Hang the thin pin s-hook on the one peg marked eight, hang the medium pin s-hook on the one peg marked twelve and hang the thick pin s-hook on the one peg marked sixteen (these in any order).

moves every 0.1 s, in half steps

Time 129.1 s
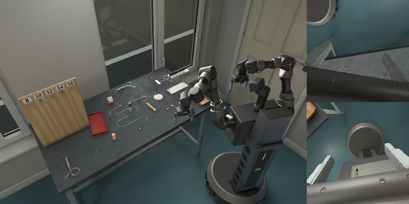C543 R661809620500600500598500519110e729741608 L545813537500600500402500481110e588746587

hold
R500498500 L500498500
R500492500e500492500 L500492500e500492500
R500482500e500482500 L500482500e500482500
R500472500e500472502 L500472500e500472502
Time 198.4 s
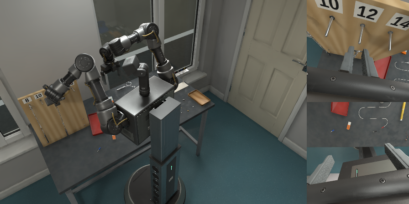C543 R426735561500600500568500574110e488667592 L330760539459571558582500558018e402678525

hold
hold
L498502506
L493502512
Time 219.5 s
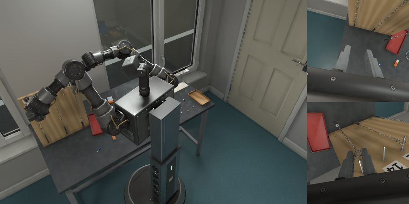C543 R359760560457590491426459447018e445700595 L326752492471586541582500558032e394670498

hold
hold
hold
hold
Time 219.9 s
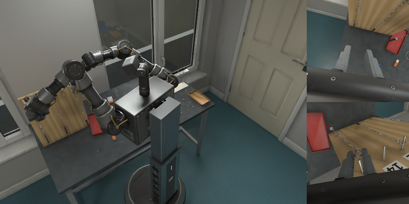C543 R359760560457590491426459447018e445700595 L326752492471586541582500558032e394670498

hold
hold
hold
hold
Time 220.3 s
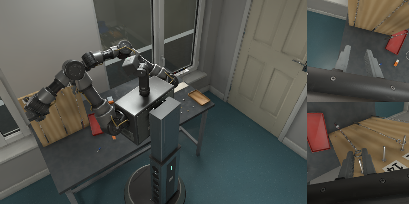C543 R359760560457590491426459447018e445700595 L326752492471586541582500558032e394670498

hold
hold
hold
hold
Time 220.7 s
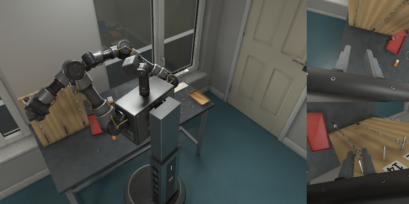C543 R359760560457590491426459447018e445700595 L326752492471586541582500558032e394670498

hold
hold
hold
hold
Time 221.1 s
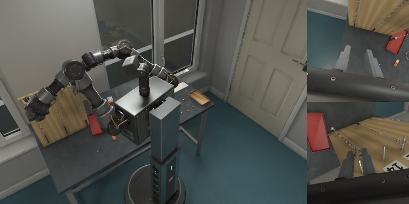C543 R359760560457590491426459447018e445700595 L326752492471586541582500558032e394670498

hold
hold
hold
hold
